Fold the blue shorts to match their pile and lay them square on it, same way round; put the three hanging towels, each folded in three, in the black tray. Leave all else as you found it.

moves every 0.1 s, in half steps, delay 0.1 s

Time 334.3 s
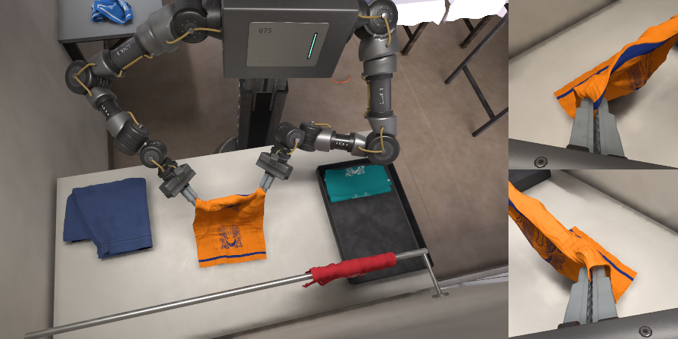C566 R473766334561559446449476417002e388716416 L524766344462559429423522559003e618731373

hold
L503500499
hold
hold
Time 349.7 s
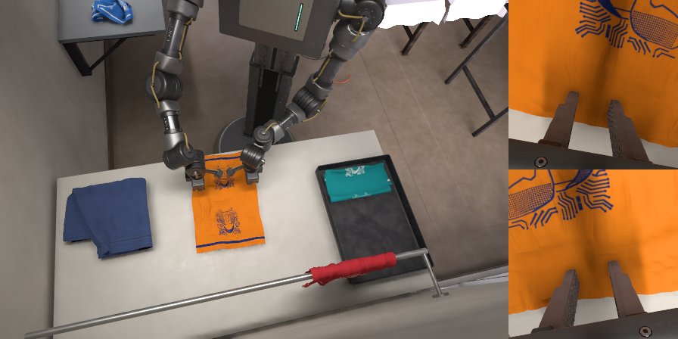C566 R466824372500600500515500401033e441731423 L517824380500600500485500599033e570761435

hold
R498504500500500500500
L502504499
hold
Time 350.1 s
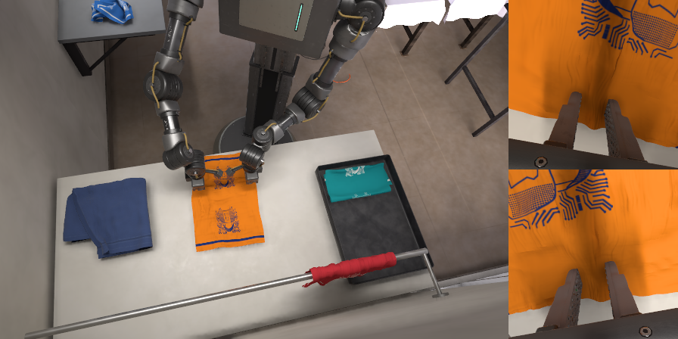C566 R466824372500600500516500401027e441731423 L517824380501600500485500599027e570761435

hold
R500504500500500500494 L500504500500500500495
hold
hold
hold
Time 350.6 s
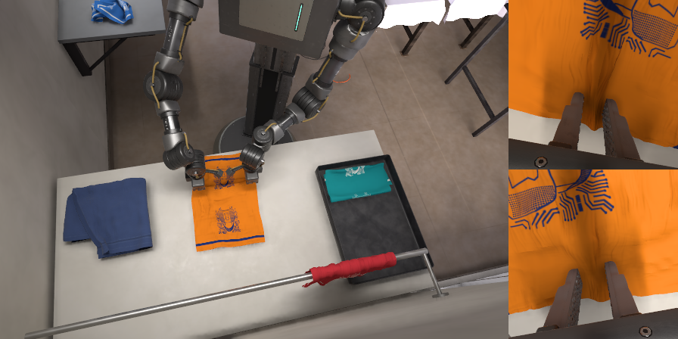C566 R466824372500600500516500401021e441731423 L517824380500600500485500599022e570761435

R499504498500500498495 L500504498500500500494
hold
hold
hold
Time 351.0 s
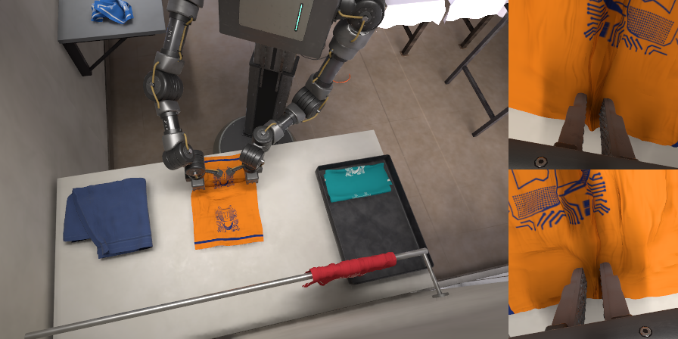C566 R466824372500600500516500401017e441731422 L517824380500600500485500599016e570761435

R498504500500500502494 L502504499500500500495
hold
hold
hold
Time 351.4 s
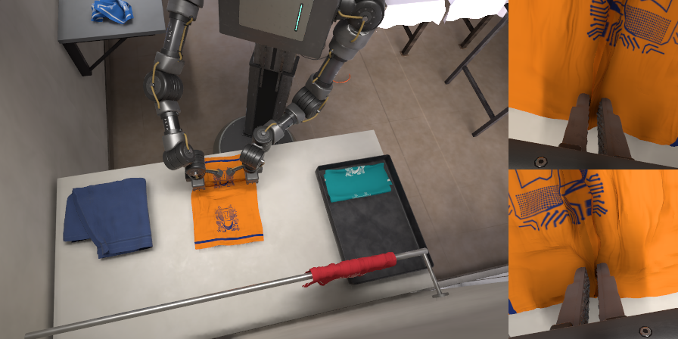C566 R466824372500600500516500401011e441731422 L517824380500600500485500599011e570761435

R498504500500502500497 L500504500500500500497
L500504500500500500497
R500504500 L500504500500500500497
hold
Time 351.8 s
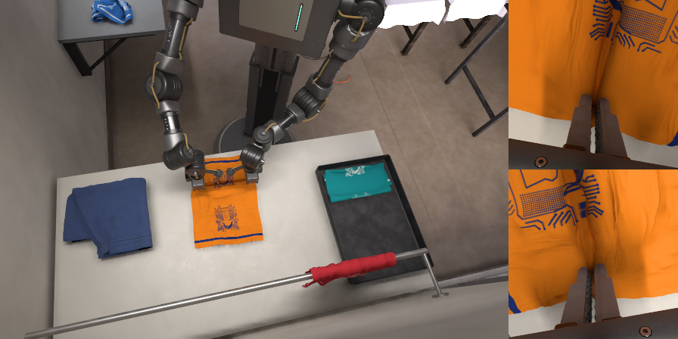C566 R466824372500600500515500401006e441731422 L517824380500600500485500599006e570761435

R500504500500500500495
hold
hold
L502504500500500500490
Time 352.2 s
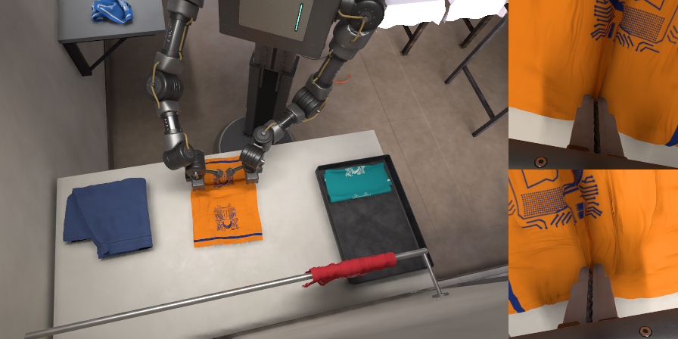C566 R466824372499600500515500401003e441731422 L517823380500600500485500599002e570761435

hold
hold
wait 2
R500494498497500497500 L501494496498500500500
R501484496494500499500 L503484495494500499500
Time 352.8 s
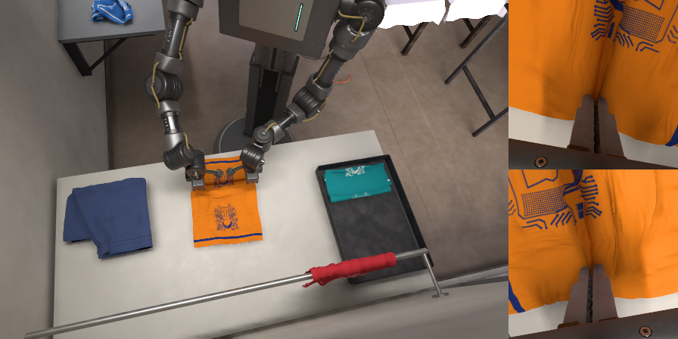C566 R466824372499600500515500401003e441731423 L517823380500600500485500599002e570761435

R499472494492500498500 L504472493492500498500
R501464494492502498500 L503466495492500498500
R501460494490502498500 L504460493490500498500
R504458493490500498500 L504458491490502498500
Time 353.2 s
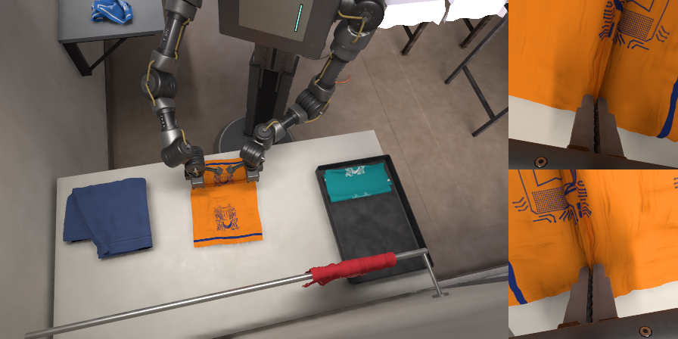C566 R466818371501600495515495401003e436731425 L517818379501600495485505599002e574761433

R504460491490500498500 L505460487490502500500
R505462489488502499500 L505462487488502499500
R505464489488502499500 L508464485488502497500
R507464487486502497500 L506464483488502497500e524496477
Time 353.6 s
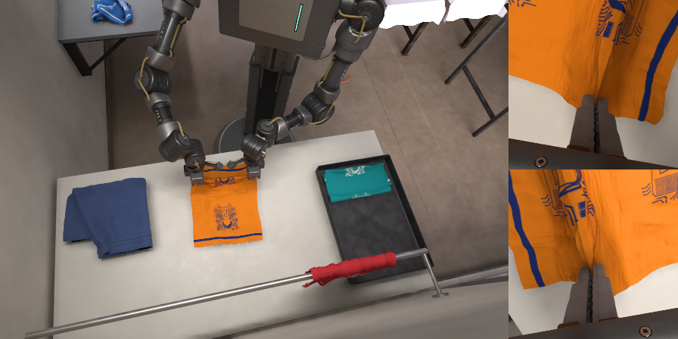C566 R467810369502599487514487402003e431730427 L518810376502599487486513598002e579761429

R508464485486502497500 L509464479486502497500
R508466483486504499500 L512466476486504499500
R511466480484504498500 L513466472484504498500
R513466478484504498500 L513466470484504498500
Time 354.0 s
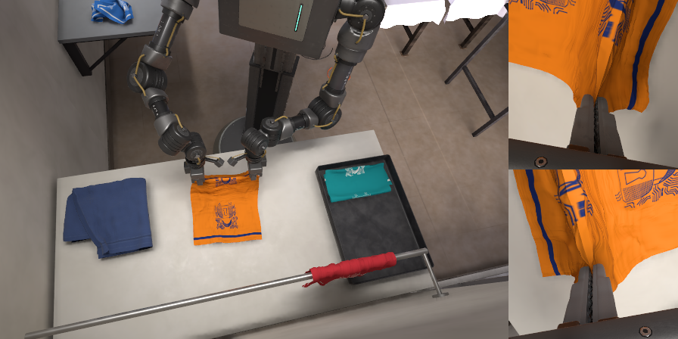C566 R469802366503597477512477403003e427729428 L520802372503597477488523597002e584760423

R514464477482506498500 L514464468482506498500
R514464477482506498500 L516464467482506498500
R516466477482506498500 L516466465482506498500
R516466475482506500500 L516466465482506498500
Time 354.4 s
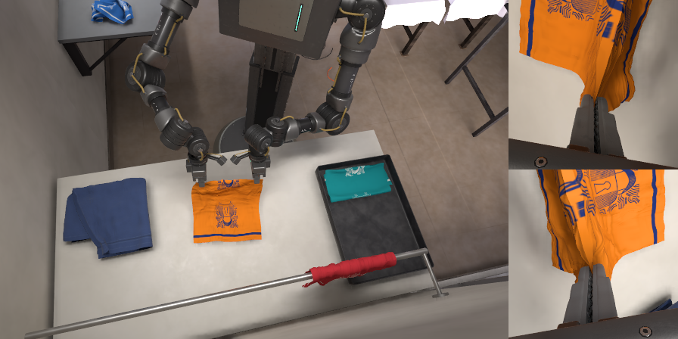C566 R472795361504594466508465407003e425729430 L523795366504594465492535593002e591757415

R516466477482506500500 L516466465482506500500
R516466477482506498500 L516466465482508500500
R515466479482508498500 L516466465482508500500
R515466479482508500500 L516468467484506498500
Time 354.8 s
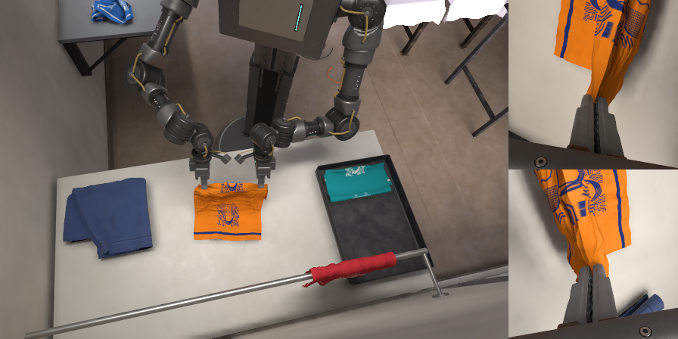C566 R475788356503588453503453412003e425729430 L526788358502588453497547588002e597753408

R515468481482506500500 L515468471484506498500
R514468483484506500500 L515466473484506500500
R514468485484506500500 L514468475484506500500
R514466485484504500500 L514466475484506498500
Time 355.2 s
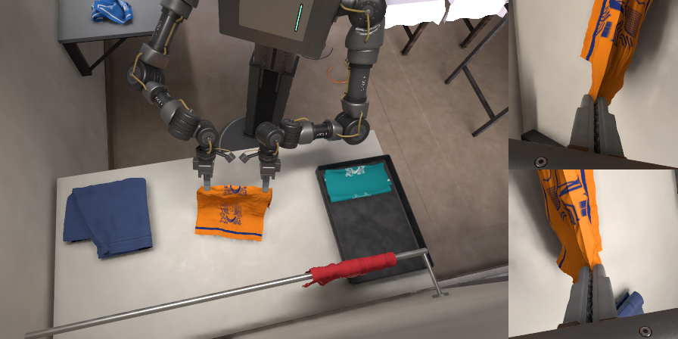C566 R478781352500582443499443418003e425730430 L530781352500582442501558582002e604748401

R512466484482504498500 L512466476484504498500
R510464484482504498500 L512466476484504498500
R512466484482506498500 L512466476484504498500
R512464484482506498500 L512466476482506498500
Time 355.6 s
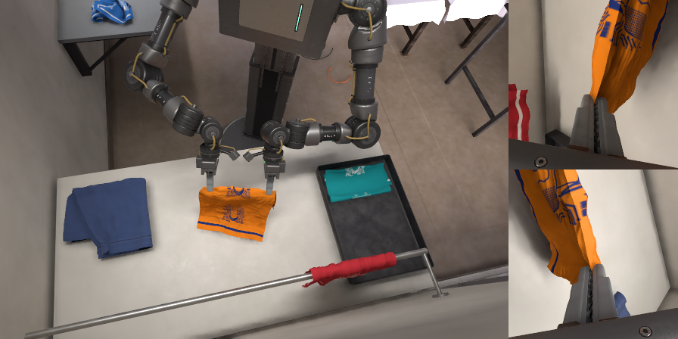C566 R481774349499574433496433426003e424729430 L532774347499574433504567574002e609741393

R512464484482504498500 L514466477482506498500
R511464486482504498500 L514466477484506496500
R513468489484506496500 L511466478484506496500
R513468489484506496500 L511466480484504496500
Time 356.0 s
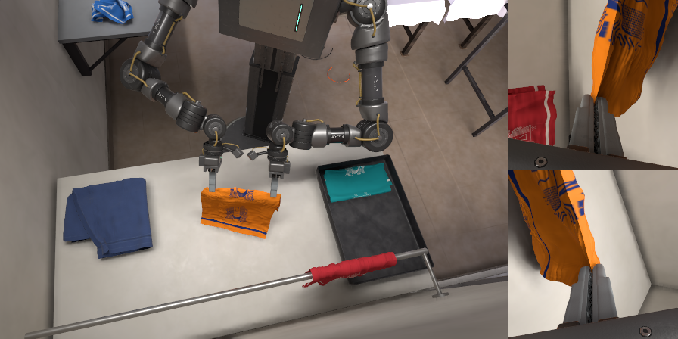C566 R483766345497565424492424435003e422726429 L535766341497566425509575565002e614731385

R513468489484506496500 L513468480484506496500
R512470491486506497500 L513472480486506497500
R516472493488506497500 L512472482488508497500
R515474495488508497500 L514474485491508496500
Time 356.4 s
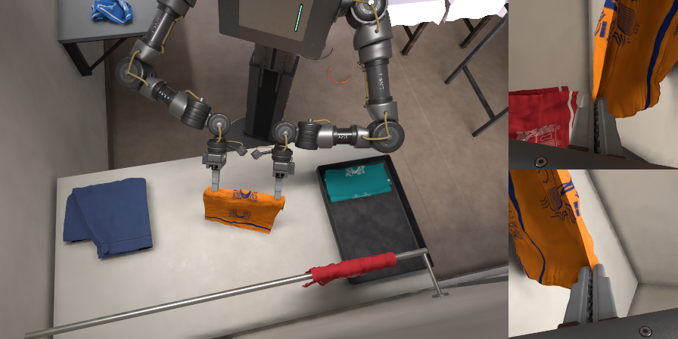C566 R486760343495557418487418444003e422720425 L537760337495557418513582556002e617720377

R516476500490508498500 L513478487491508496500
R516480502493510496500 L515480487492508498500
R521482507493512496500 L518482486495512497500
R526484512493516496500 L522486487495516497500
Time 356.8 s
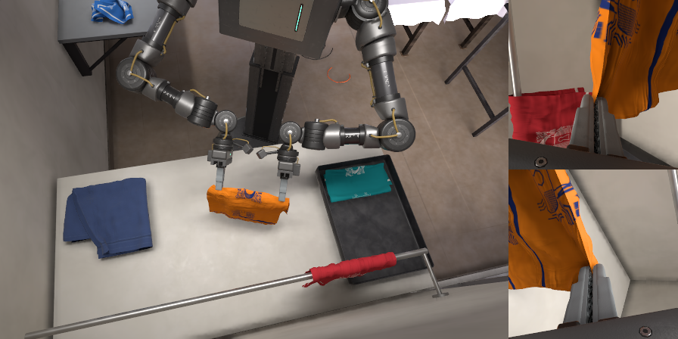C566 R490755343491552415482415450003e424716421 L540755334491551415518585549002e621711373

R535484516494520499500 L528484484495520497500
R543486520496522499500 L531484483495522497500
R547488526497526497500 L532490485497524497500e521388480
R547488527495526497500 L533488483497526497500e525404491
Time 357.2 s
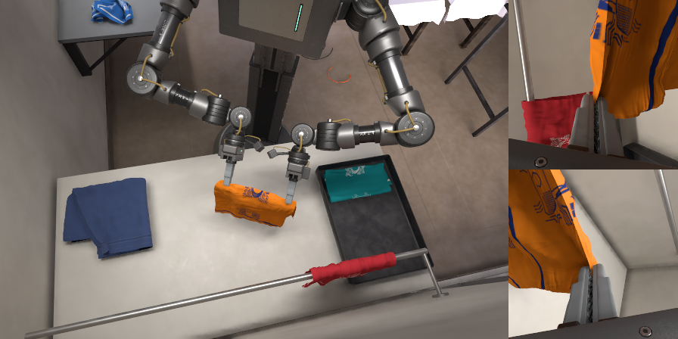C566 R496752346481549415474414457003e433715415 L545752331481548415526586543002e627696370

R545488525497526497500 L534494487499524498500e543454510
R544488523496524499500 L528488486497522497500e552478523
R537492519498520500500 L523492489497518497500e546498521
R526496512498514500500 L516494493496514499500e538502521
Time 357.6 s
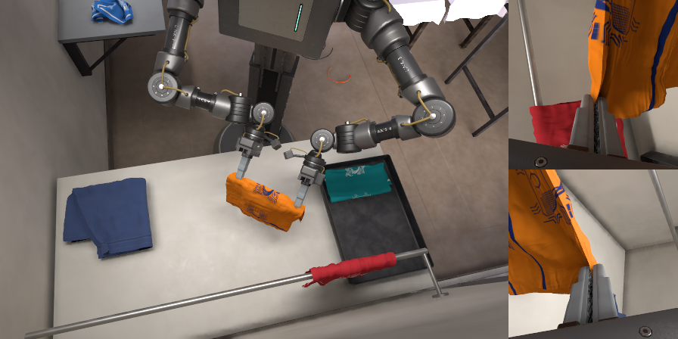C566 R506749351467547418465413465003e448717411 L552750328467547418535587536002e635682370

R511498507 L507496496498508500500e523502514
Le507502504
R498500501
hold
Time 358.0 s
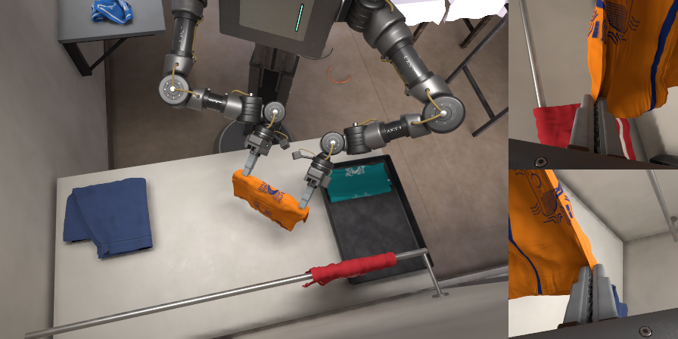C566 R510749353462546420463413467003e454718410 L554749327462546420537587533002e640683373

hold
hold
hold
hold
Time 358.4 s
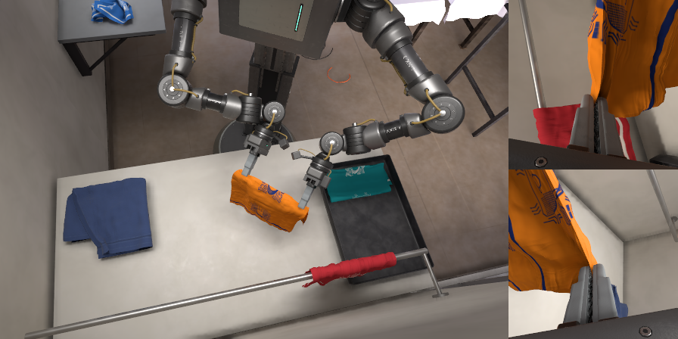C566 R510749353462546420463413467003e454718410 L554749327462546420537587533002e640683373

L498498500
hold
hold
hold
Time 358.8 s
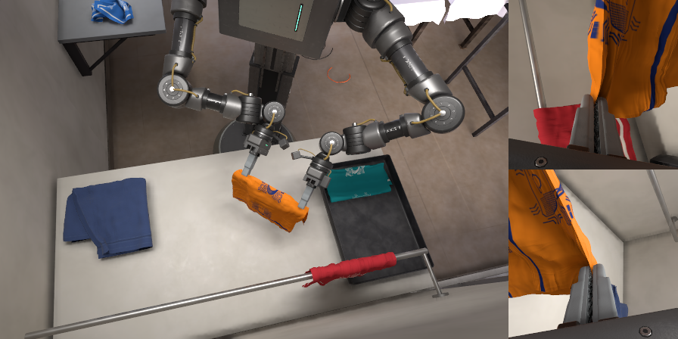C566 R510749353462546420463413467003e454718410 L554749327462546420537587533002e640683373

hold
hold
hold
hold
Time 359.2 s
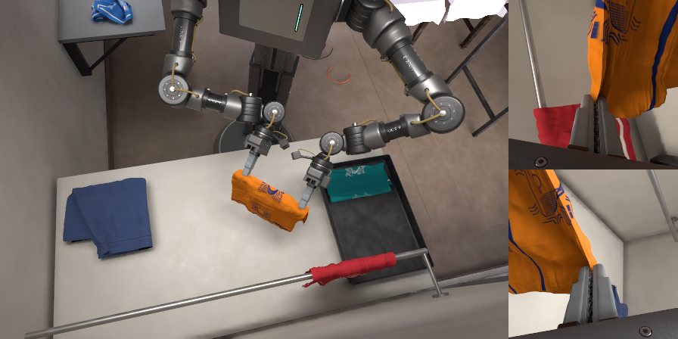C566 R510749353462546420463413467003e454718410 L554749327462546420537587533002e640683373

hold
hold
hold
hold
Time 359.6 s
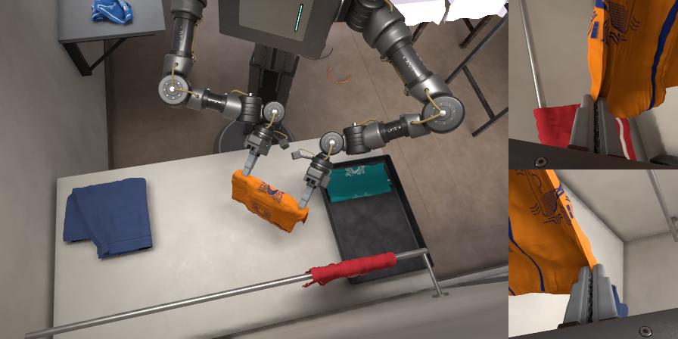C566 R510749353462546420463413467003e454718410 L554749327462546420537587533002e640683373

hold
hold
hold
hold
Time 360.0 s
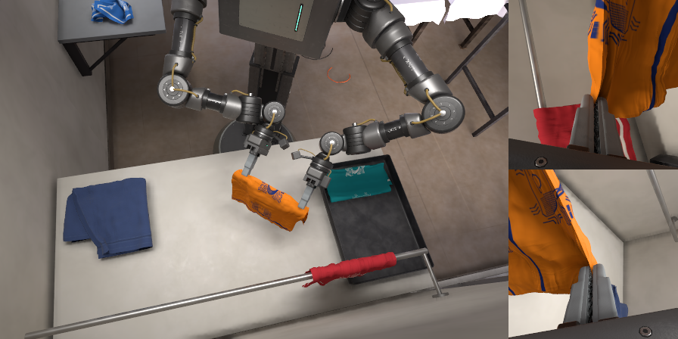C566 R510749353462546420463413467003e454718410 L554749327462546420537587533002e640683373

hold
hold
hold
hold
hold
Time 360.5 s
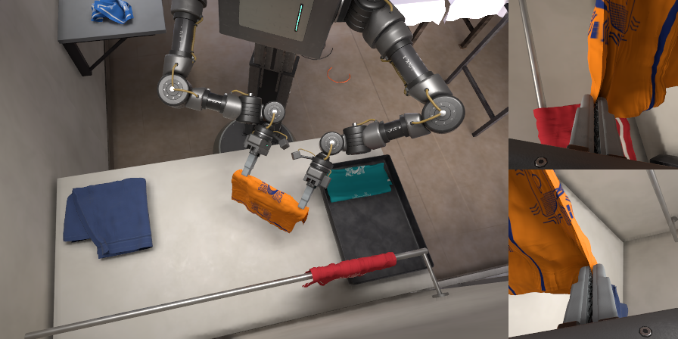C566 R510749353462546420463413467003e454718410 L554749327462546420537587533002e640683373

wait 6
R496492499498500500500 L497494497498500501500
R493486496498502501500 L493486494e507506506
R491480494498502501500 L492480492498502501500e507506504
R491480494496502501500 L492480492498502501500e507502504
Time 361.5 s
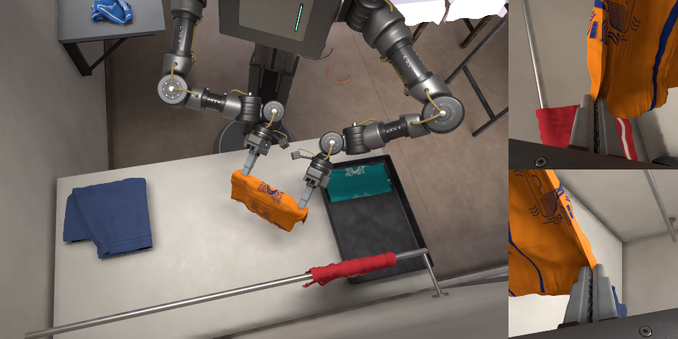C566 R509748352461546420463413468003e454717409 L553748326462546420537587532002e640683373

R491480494495502503500 L491480494496502501500
R493484496 L493484494
R495490497 L495490497
hold
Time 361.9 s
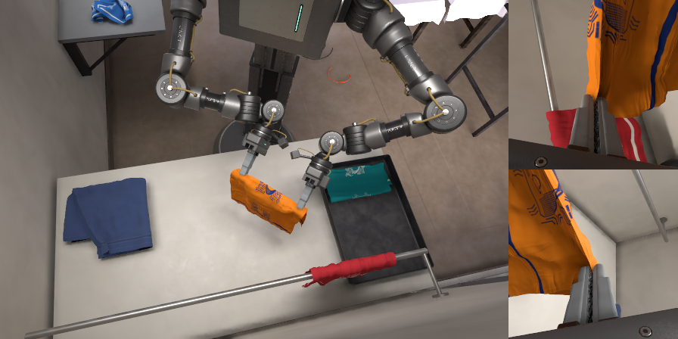C566 R508744351460543419464411471003e453716408 L552744324460544419536588530002e641683374

hold
hold
hold
hold
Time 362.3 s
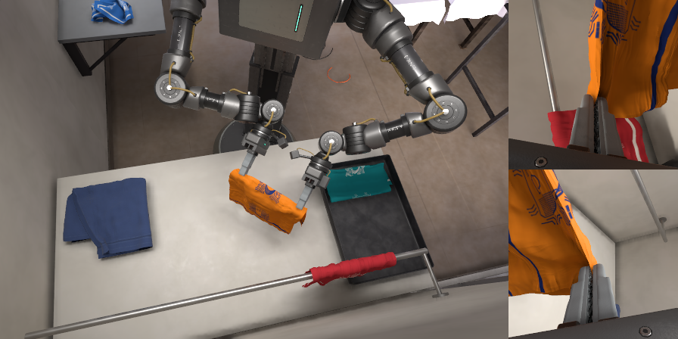C566 R507743351460543419464411471003e453715408 L551743324460544419536588530002e641683374

R500500502 B500500502
B500500509
B500500521
R502500500 L504500499 B500500534
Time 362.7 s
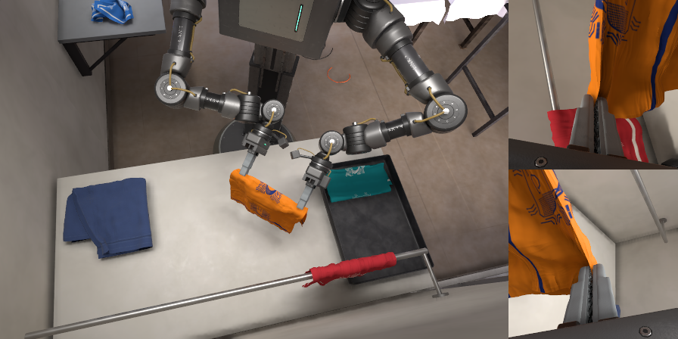C566 R508743351461543419464411470003e453715408 L552743324461544419536588530002e642683375

B500500545
R506498500 L506500500499500502500 B500500555
L506498502 B500500562
B500500569
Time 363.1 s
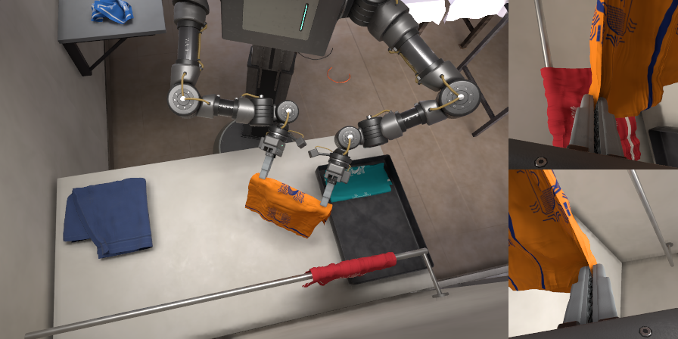C566 R527744348471543414468411466003e465716398 L574744328472543415532588534002e656683389

R501500503 B500500573
B500500577
B500500577
L502500501 B500500576
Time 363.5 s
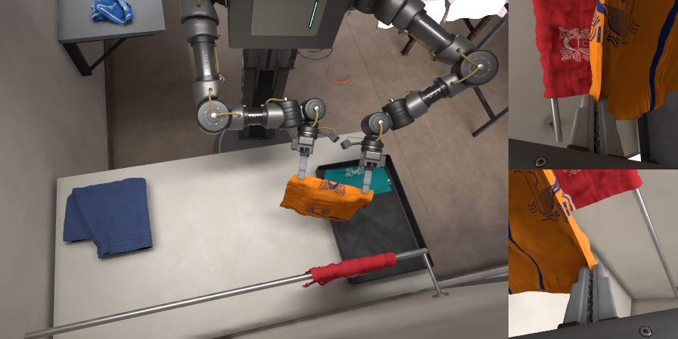C566 R558744349491543410476411460003e487716384 L609743340491543410523588540002e676683418

B500500575
B500500570
B500500563
B500500555
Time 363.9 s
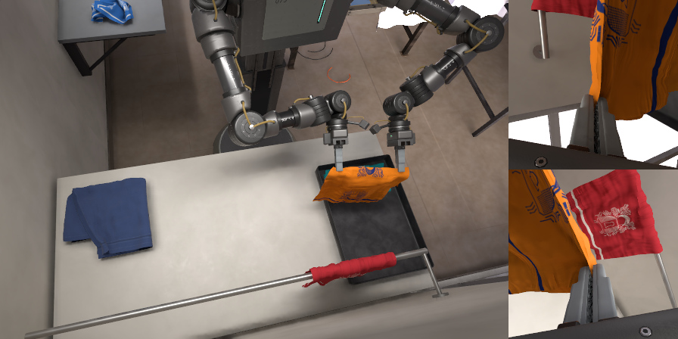C566 R589744358511543410486411456003e512716376 L641744360511543410514589544002e688683451

B500500546
R496500498 L496500498 B500500535
B500500524
B500500512
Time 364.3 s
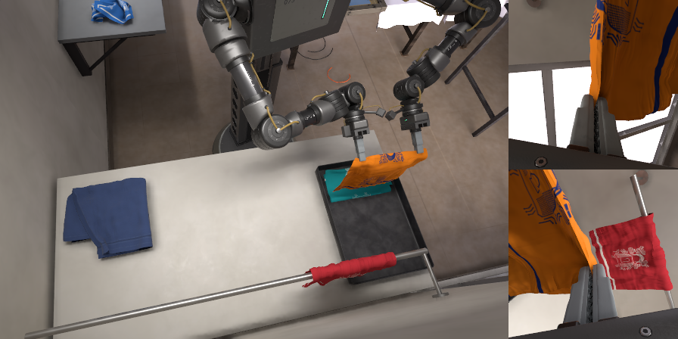C566 R608743367523543413492411454003e529715374 L658744376524543413507589546002e692683473

R495498496 L497498495
hold
R496500498
hold
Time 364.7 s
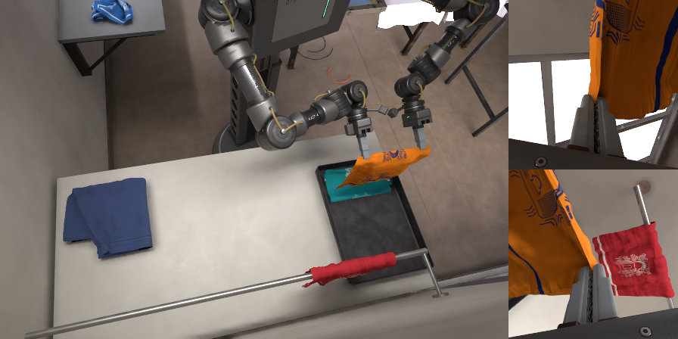C566 R610743368526543413493411454003e531715373 L660743378526543413506589546002e692683476

hold
hold
hold
hold
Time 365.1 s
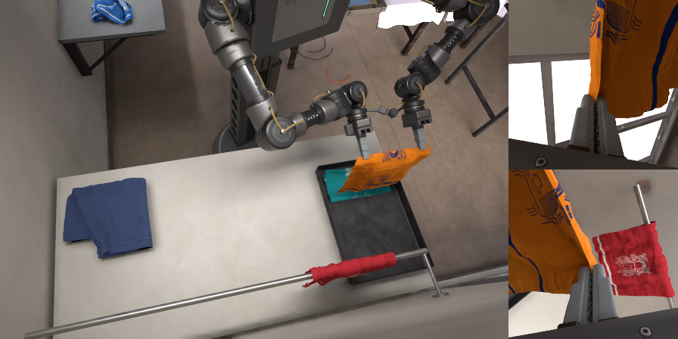C566 R610743368525543413493411454003e530715373 L660743378525543413506589546002e692683476

hold
hold
hold
hold
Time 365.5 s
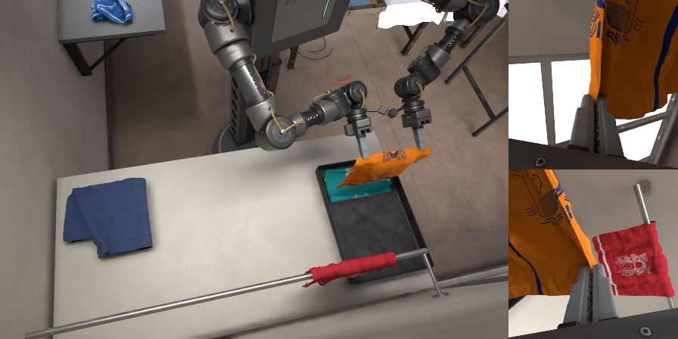C566 R609743368525543413493411454003e530715373 L660743378525543413506589546002e692683476

hold
hold
hold
hold
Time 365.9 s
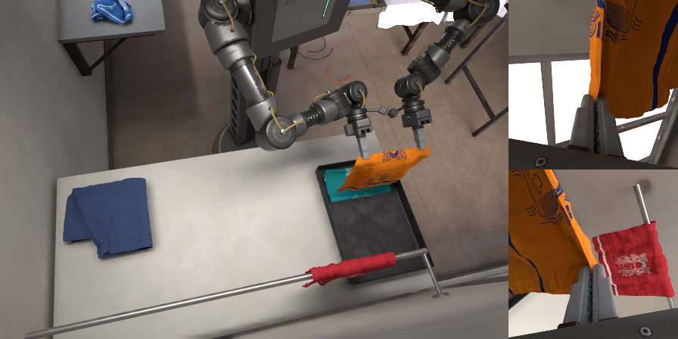C566 R610743368525543413493411454003e530715373 L660743378525543413506589546002e692683476

hold
hold
hold
hold
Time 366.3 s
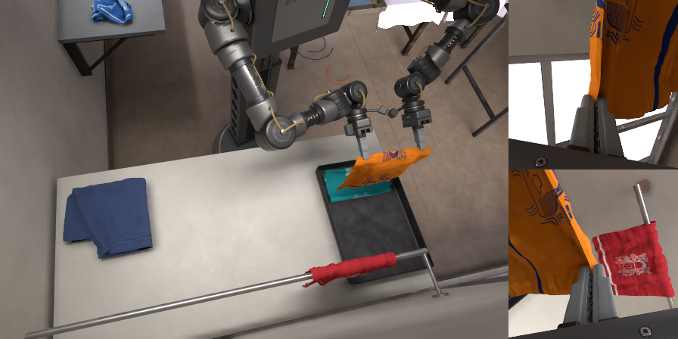C566 R610743368525543413493411454003e530715373 L660743378525543413506589546002e692683476

hold
hold
hold
hold
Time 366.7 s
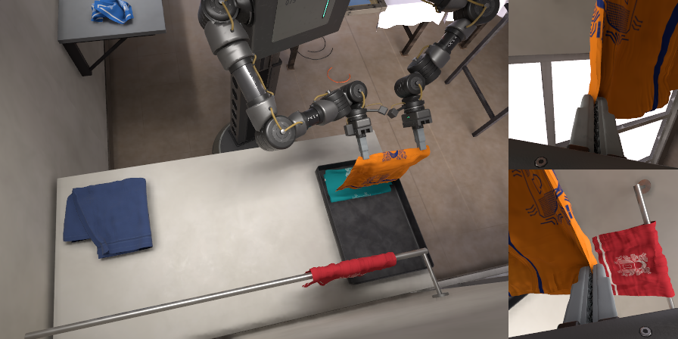C566 R610743368525543413493411454003e530715373 L660743378525543413506589546002e692683476

hold
hold
hold
hold
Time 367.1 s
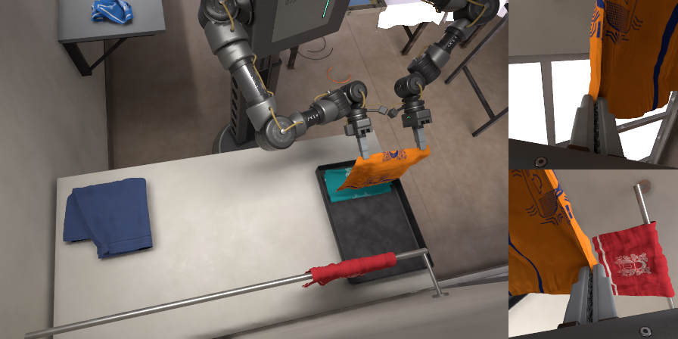C566 R610743368525543413493411454003e530715373 L660743378525543413506589546002e692683476

hold
hold
R498506501 L498506501
R498512504501500502500 L497512502
R497518507 L499520506501500502500
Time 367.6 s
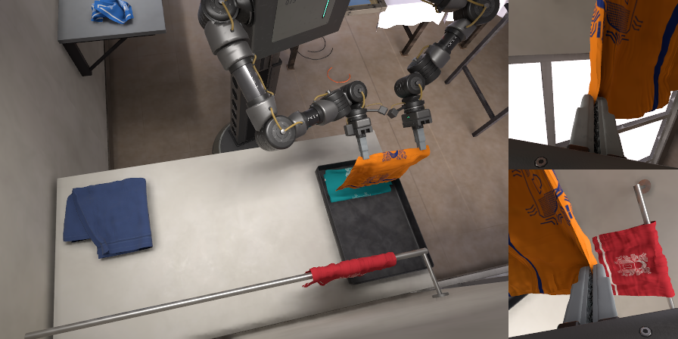C566 R609744368525543413493411454003e530716373 L660744378525543413506589546002e692684476

R498522508501500502500 L500522507
R498524508503500501500 L498524508503500501500
R498524508504500502500 L498526508504500502500e499518506
R499526506 L499526506e498524508
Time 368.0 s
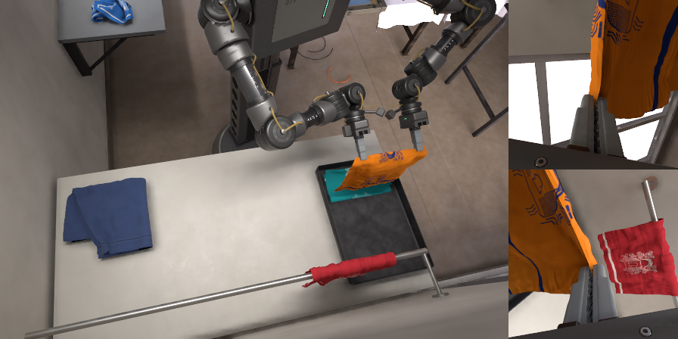C566 R609748370525544414494412453003e531717374 L660748380525544414506588547002e692687476

R499526503502500503500 L499524503502498503500e497524507
R499524498502500503500 L502524499504498502500
R500522493505498504500 L503524493505500504500
R502522484505498504500 L503522486505500504500
